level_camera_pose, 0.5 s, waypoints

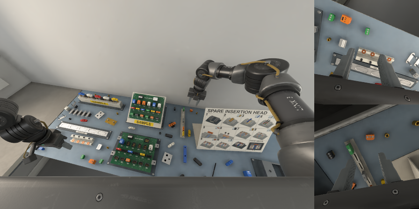R 267 609 493, 0 100 0, 94 0 -33, 45. L -470 548 158, 0 100 -1, -100 0 6, 45. Base. Head 0 52. Camera 740, 0 79 62, 100 0 0
R567652373500600500594500467045 L383637289500600499400500506045 B500500500 E500500

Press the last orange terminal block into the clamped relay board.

R568656373500600500594500467045 L382637289501600499400501506045
